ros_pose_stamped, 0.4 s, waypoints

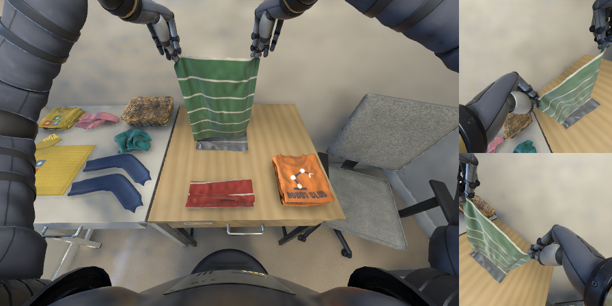R 601 -73 1234, 15 14 -98, 96 24 18, 0, tips 14 45 124, 23 49 125, 4 51 126, -12 47 122, -28 49 109. L 597 142 1228, 14 -17 -98, -96 21 -17, 0, tips 14 -42 125, 17 -52 126, 3 -48 124, -13 -47 122, -27 -49 110. Base. Head 0 52. Camera 127 0 1406, 61 0 -79, 0 -100 0
right_pose: {position: {x: 0.6006, y: -0.0726, z: 1.2338}, orientation: {x: 0.610, y: 0.786, z: 0.101, w: 0.014}}
right_gripper: {position: 0.0000}
right_thumb: {thumb_x: 0.0138, thumb_y: 0.0450, thumb_z: 0.1243}
right_index: {index_x: 0.0234, index_y: 0.0485, index_z: 0.1252}
right_middle: {middle_x: 0.0045, middle_y: 0.0513, middle_z: 0.1260}
right_ring: {ring_x: -0.0125, ring_y: 0.0468, ring_z: 0.1217}
right_little: {little_x: -0.0278, little_y: 0.0494, little_z: 0.1093}
left_pose: {position: {x: 0.5971, y: 0.1422, z: 1.2284}, orientation: {x: -0.620, y: 0.777, z: -0.111, w: 0.002}}
left_gripper: {position: 0.0000}
left_thumb: {thumb_x: 0.0136, thumb_y: -0.0425, thumb_z: 0.1246}
left_index: {index_x: 0.0172, index_y: -0.0518, index_z: 0.1258}
left_middle: {middle_x: 0.0033, middle_y: -0.0480, middle_z: 0.1245}
left_ring: {ring_x: -0.0126, ring_y: -0.0473, ring_z: 0.1221}
left_little: {little_x: -0.0271, little_y: -0.0490, little_z: 0.1096}
base: {forward: 0.0000, left: 0.0000, turn_left: 0.000}
head: {pan: 0.001, tilt: 0.909}

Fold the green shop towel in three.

right_pose: {position: {x: 0.5994, y: -0.0728, z: 1.2345}, orientation: {x: 0.610, y: 0.786, z: 0.101, w: 0.014}}
right_thumb: {thumb_x: 0.0176, thumb_y: 0.0645, thumb_z: 0.1162}
right_index: {index_x: 0.0202, index_y: 0.0382, index_z: 0.1208}
right_middle: {middle_x: 0.0048, middle_y: 0.0444, middle_z: 0.1226}
right_ring: {ring_x: -0.0125, ring_y: 0.0473, ring_z: 0.1217}
left_pose: {position: {x: 0.5958, y: 0.1422, z: 1.2292}, orientation: {x: -0.620, y: 0.777, z: -0.112, w: 0.003}}
left_thumb: {thumb_x: 0.0177, thumb_y: -0.0645, thumb_z: 0.1152}
left_index: {index_x: 0.0192, index_y: -0.0369, index_z: 0.1200}
left_middle: {middle_x: 0.0046, middle_y: -0.0438, middle_z: 0.1221}
left_little: {little_x: -0.0270, little_y: -0.0490, little_z: 0.1096}
base: {forward: 0.0002, left: 0.0000, turn_left: 0.000}
head: {pan: -0.001, tilt: 0.908}
